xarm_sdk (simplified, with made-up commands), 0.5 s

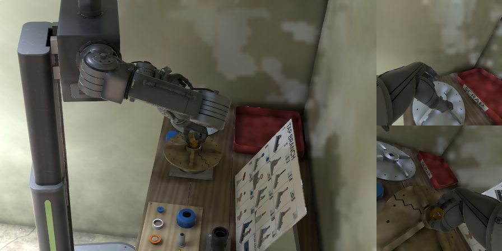R 381 15 104, 0 -1 -100, 97 25 0, 24, tips 13 19 104, 20 54 105, 5 56 105, -9 34 55, -18 33 50. L 389 255 147, 71 -30 -64, -38 -92 0, 42, tips 13 -2 105, 13 -77 105, 5 -36 62, -8 -34 55, -18 -33 50. Base. Camera 94 -1470 1279, 14 79 -59, 99 -13 6
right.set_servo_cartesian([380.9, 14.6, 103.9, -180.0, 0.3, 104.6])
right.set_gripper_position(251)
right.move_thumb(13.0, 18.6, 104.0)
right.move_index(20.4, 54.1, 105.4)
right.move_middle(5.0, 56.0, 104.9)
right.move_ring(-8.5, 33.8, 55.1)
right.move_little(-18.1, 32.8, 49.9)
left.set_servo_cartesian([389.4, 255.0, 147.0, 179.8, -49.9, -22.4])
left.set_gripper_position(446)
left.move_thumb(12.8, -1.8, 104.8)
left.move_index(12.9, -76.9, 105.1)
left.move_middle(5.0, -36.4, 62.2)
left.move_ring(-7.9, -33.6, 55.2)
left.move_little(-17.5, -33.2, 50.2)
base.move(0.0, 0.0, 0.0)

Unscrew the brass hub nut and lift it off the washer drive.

right.set_servo_cartesian([380.1, 14.4, 104.0, -180.0, 0.0, 173.6])
right.set_gripper_position(81)
right.move_thumb(12.8, 31.0, 101.8)
right.move_index(18.3, 45.0, 103.1)
right.move_middle(5.1, 51.2, 102.7)
right.move_ring(-8.5, 33.8, 50.8)
right.move_little(-16.6, 32.8, 46.5)
left.set_servo_cartesian([388.7, 252.6, 148.1, 180.0, -49.9, -22.6])
left.set_gripper_position(447)
left.move_thumb(12.8, -1.9, 104.8)
left.move_index(12.9, -76.7, 105.1)
left.move_middle(5.0, -37.2, 61.6)
left.move_ring(-8.0, -33.7, 55.1)
left.move_little(-17.3, -33.2, 50.3)
base.move(-0.1, -0.1, 0.0)
